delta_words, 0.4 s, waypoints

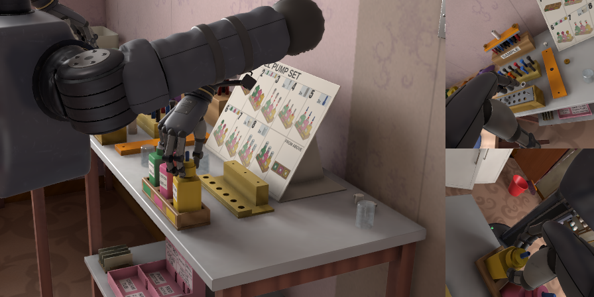R -65 473 1209, 0 100 0, -56 0 -83, 38, tips 15 20 124, 23 73 125, 7 73 126, -10 40 64, -21 39 58. L -361 333 1592, 0 100 0, -73 0 -68, 96, tips 15 12 123, 21 -106 124, 4 -106 125, -13 -107 122, -28 -104 102. Base. Camera 1413, 0 34 94, 100 -1 0

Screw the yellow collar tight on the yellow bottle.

R up 1 near 1 ccw 49 close 1t499500500i500500500m500500500r500501502l500500501 L right 0 tipaway 0 B500500500
